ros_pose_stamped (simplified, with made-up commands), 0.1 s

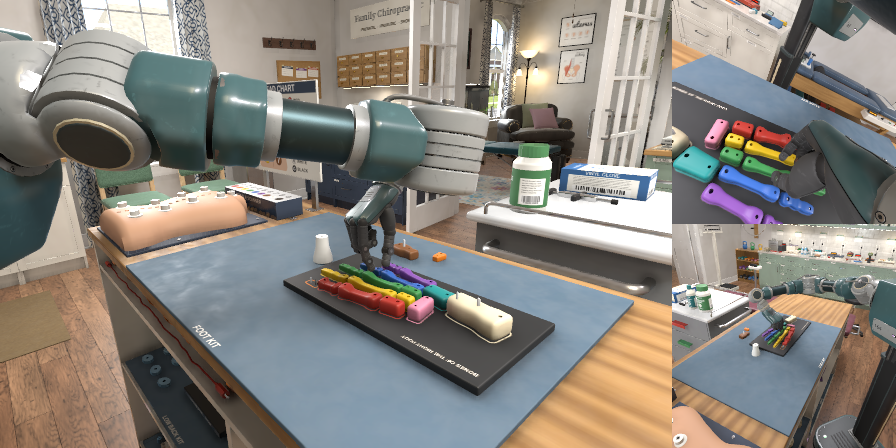R 348 -449 73, -19 -10 -98, -54 84 1, 8, tips 15 30 125, 15 62 126, 6 44 67, -10 41 61, -22 41 55. Base. Camera -339 -373 362, 95 0 -30, -1 -100 -4
pose: {position: {x: 0.3482, y: -0.4486, z: 0.0729}, orientation: {x: 0.281, y: -0.954, z: 0.024, w: 0.106}}
gripper: {position: 0.0085}
thumb: {thumb_x: 0.0150, thumb_y: 0.0300, thumb_z: 0.1248}
index: {index_x: 0.0152, index_y: 0.0625, index_z: 0.1260}
middle: {middle_x: 0.0065, middle_y: 0.0445, middle_z: 0.0674}
ring: {ring_x: -0.0103, ring_y: 0.0415, ring_z: 0.0607}
little: {little_x: -0.0218, little_y: 0.0410, little_z: 0.0547}
base: {forward: 0.0000, left: 0.0000, turn_left: 0.000}

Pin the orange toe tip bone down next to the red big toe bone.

pose: {position: {x: 0.3667, y: -0.4431, z: 0.0770}, orientation: {x: 0.177, y: -0.981, z: 0.003, w: 0.074}}
gripper: {position: 0.0073}
thumb: {thumb_x: 0.0150, thumb_y: 0.0311, thumb_z: 0.1248}
index: {index_x: 0.0154, index_y: 0.0623, index_z: 0.1260}
middle: {middle_x: 0.0065, middle_y: 0.0445, middle_z: 0.0694}
ring: {ring_x: -0.0103, ring_y: 0.0405, ring_z: 0.0647}
little: {little_x: -0.0218, little_y: 0.0410, little_z: 0.0567}
